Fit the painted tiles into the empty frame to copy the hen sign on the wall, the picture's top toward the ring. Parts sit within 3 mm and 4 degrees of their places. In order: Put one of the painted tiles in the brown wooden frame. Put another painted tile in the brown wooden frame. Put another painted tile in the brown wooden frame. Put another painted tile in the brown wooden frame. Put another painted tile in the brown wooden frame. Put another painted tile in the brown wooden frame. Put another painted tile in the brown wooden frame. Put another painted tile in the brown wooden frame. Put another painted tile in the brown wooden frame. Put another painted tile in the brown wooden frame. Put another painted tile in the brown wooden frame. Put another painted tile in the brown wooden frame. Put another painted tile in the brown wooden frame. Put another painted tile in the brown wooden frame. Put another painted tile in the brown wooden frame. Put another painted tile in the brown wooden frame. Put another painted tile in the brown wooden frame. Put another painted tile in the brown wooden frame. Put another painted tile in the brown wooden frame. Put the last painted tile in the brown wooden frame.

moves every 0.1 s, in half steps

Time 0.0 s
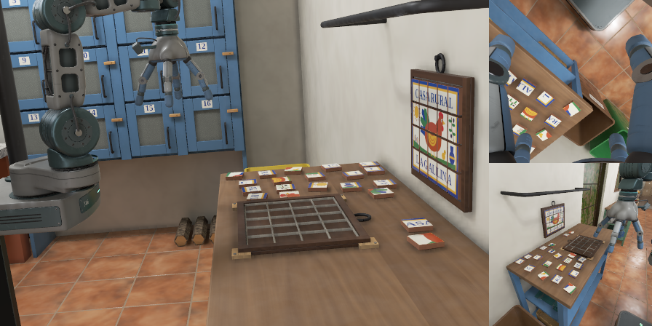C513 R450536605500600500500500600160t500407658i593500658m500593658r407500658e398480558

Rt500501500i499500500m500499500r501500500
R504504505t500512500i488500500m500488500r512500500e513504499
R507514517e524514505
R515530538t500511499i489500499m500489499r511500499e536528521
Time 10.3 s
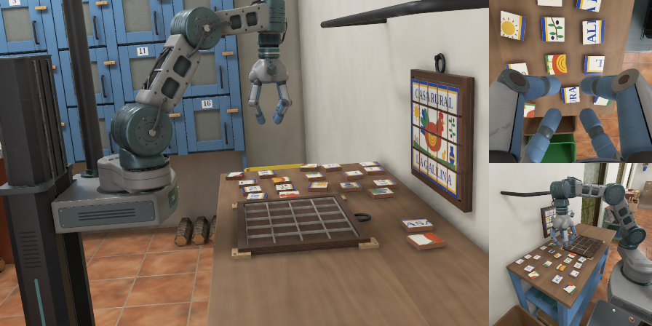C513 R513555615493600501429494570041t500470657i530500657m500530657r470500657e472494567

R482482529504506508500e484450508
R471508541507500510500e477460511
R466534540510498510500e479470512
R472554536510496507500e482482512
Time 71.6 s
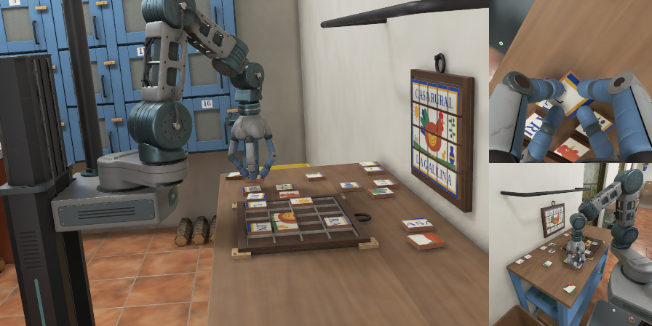C513 R501591601500600500599500485030t500476657i524500657m500525657r476500658e458482563

R549494380500544500500
R551498377499552502500
R551500377497556500500e504510464
R550500378498556499500
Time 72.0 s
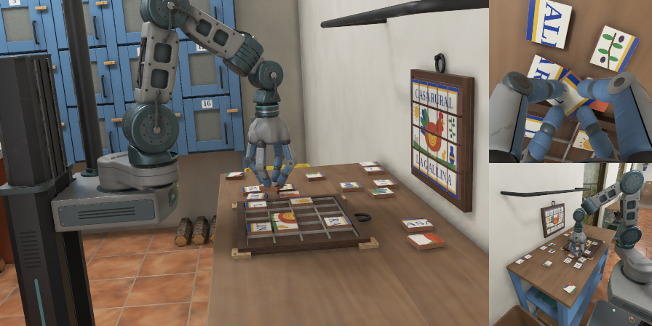C513 R512590575499600500587501450030t500476657i524500657m500525657r476500658e457483554

R549500377498556499500
R552500380498558499500
R552500380498558499500
R550498376498558499500
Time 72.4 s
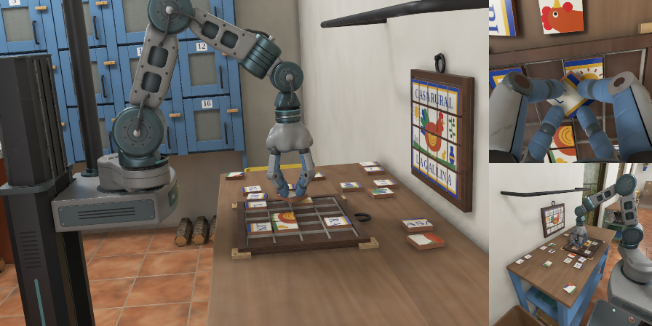C513 R523590549499600500558501419030t500476657i524500657m500525657r476500658e462486547

R550500376498556499500
R552502380498552499500
R552502380498546499500
R549504383498540499500
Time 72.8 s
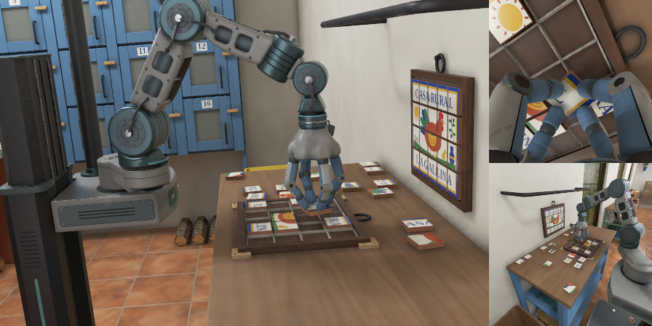C513 R533590523499600500523501403030t500476657i524500657m500525657r476500658e472491538

R542506397500532497500e537536452
R535504417500524497500e530536458
R525502444498516499500
R516502467498510499500
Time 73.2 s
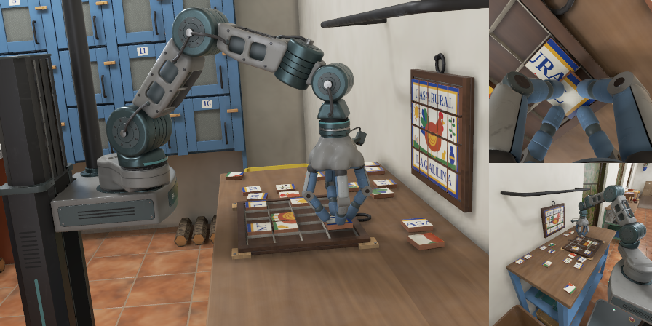C513 R540591504499600501504501400030t500476657i524500657m500525658r476500658e479498529

R509502487
hold
hold
hold
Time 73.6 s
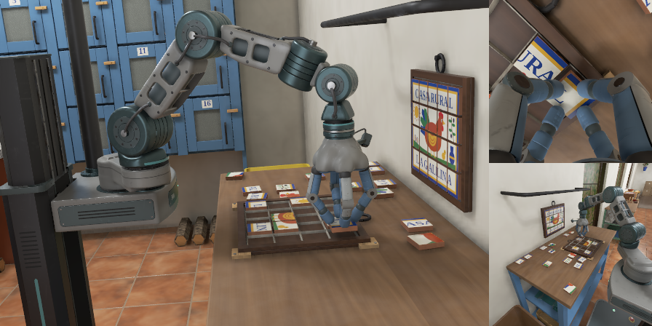C513 R542592502500600500502500400030t500476657i524500657m500525658r476500658e480499528

hold
hold
R500502500
R500506500
R500508500
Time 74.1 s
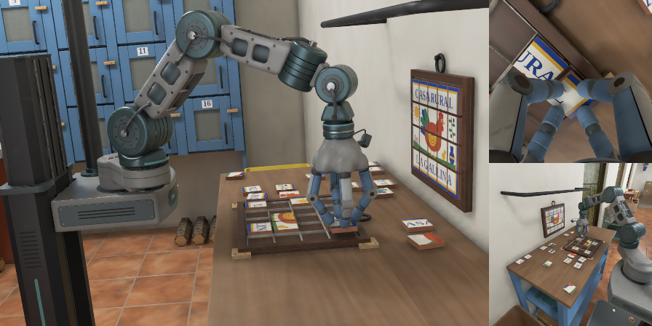C513 R542592502500600500502500400030t500476657i524500657m500525658r476500658e480499528

R502510501
R502510501
R500510500
R500510500
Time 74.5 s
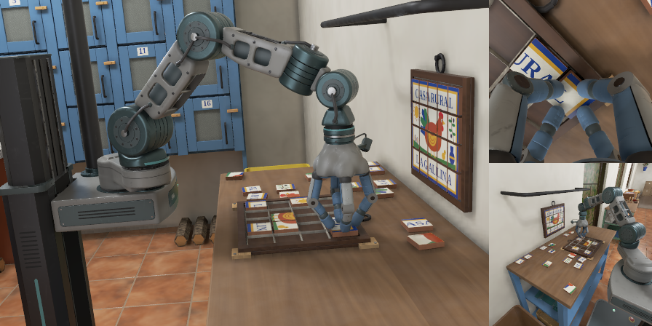C513 R542594502500600500502500400030t500476657i524500657m500525658r476500658e481500528

R500510500
R500508500
R500504500
R500500500
hold
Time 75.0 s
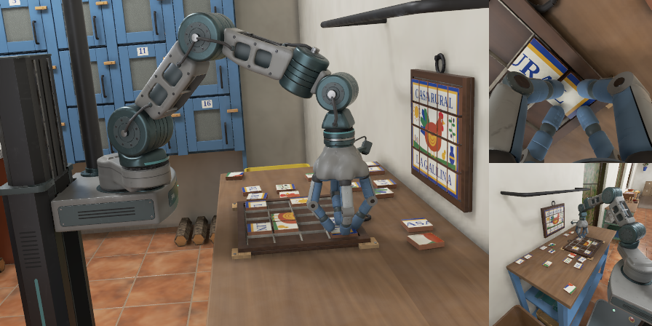C513 R542596502500600500502500400030t500476657i524500657m500525658r476500658e481500528

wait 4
Rt500511496i483500493m500483492r517500492
R500498500t500504498i492500496m500492496r508500496
R500496500t500495500i503500499m500503499r497500499
Rt500491501i508500500m500508500r492500500
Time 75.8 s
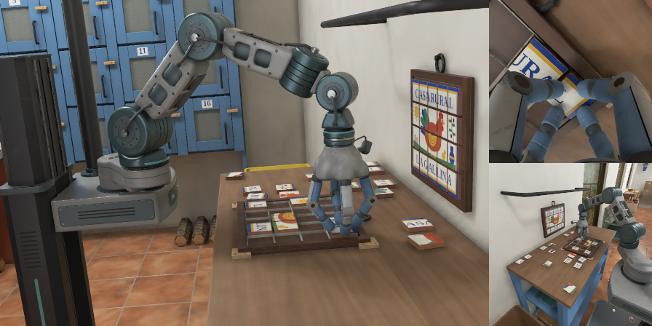C513 R542595502500600500502500400030t500476656i524500657m500525657r475500657e481500528

R500494503t500490501i509500501m500509500r491500500
R504490508t500495501m500506501
R513486524500498500500t500499500i503500500r498500500
R521484542
